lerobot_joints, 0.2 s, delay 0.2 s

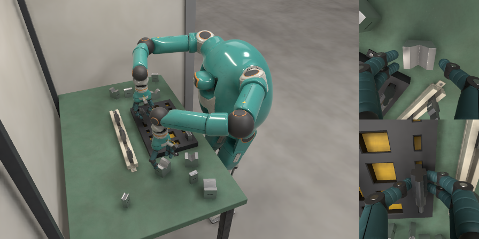R joints 91 39 -71 95 88 -90 74, 456 -44 92, 2 1 -100, 100 0 2, 17, tips 0 -17 145, 12 17 147, -12 17 146. L joints 86 71 -78 102 -86 80 79, 467 274 75, 0 1 -100, 86 50 0, 67, tips 0 42 145, 12 -42 147, -12 -42 147. Torso joints 480. Base. Camera 689 1041 926, -29 -73 -62, -93 37 -1
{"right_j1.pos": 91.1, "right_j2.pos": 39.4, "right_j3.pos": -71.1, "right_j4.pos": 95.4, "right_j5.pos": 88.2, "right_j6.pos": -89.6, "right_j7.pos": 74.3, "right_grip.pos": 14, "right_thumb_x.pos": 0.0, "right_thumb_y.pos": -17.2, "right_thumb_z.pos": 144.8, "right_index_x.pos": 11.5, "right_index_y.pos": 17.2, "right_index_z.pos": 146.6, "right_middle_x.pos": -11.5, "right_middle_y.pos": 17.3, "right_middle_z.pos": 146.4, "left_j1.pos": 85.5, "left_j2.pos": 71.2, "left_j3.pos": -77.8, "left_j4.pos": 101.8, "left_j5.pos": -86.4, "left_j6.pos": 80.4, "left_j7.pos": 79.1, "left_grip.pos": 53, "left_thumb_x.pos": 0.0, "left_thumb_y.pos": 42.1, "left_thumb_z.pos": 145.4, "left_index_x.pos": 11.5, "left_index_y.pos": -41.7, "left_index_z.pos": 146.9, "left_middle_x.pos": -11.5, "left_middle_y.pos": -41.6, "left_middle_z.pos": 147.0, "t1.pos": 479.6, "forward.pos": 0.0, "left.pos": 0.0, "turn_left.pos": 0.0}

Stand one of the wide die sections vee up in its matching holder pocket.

{"right_j1.pos": 88.9, "right_j2.pos": 38.9, "right_j3.pos": -72.2, "right_j4.pos": 95.5, "right_j5.pos": 85.6, "right_j6.pos": -87.6, "right_j7.pos": 74.6, "right_grip.pos": 2, "right_thumb_x.pos": 0.0, "right_thumb_y.pos": 13.6, "right_thumb_z.pos": 127.3, "right_index_x.pos": 11.5, "right_index_y.pos": -8.2, "right_index_z.pos": 134.7, "right_middle_x.pos": -11.5, "right_middle_y.pos": -8.1, "right_middle_z.pos": 134.5, "left_j1.pos": 83.4, "left_j2.pos": 70.2, "left_j3.pos": -78.6, "left_j4.pos": 101.6, "left_j5.pos": -88.5, "left_j6.pos": 78.2, "left_j7.pos": 79.7, "left_grip.pos": 51, "left_thumb_x.pos": 0.0, "left_thumb_y.pos": 41.3, "left_thumb_z.pos": 145.4, "left_index_x.pos": 11.5, "left_index_y.pos": -40.3, "left_index_z.pos": 146.7, "left_middle_x.pos": -11.5, "left_middle_y.pos": -40.2, "left_middle_z.pos": 146.7, "t1.pos": 479.7, "forward.pos": 0.0, "left.pos": 0.1, "turn_left.pos": 0.0}
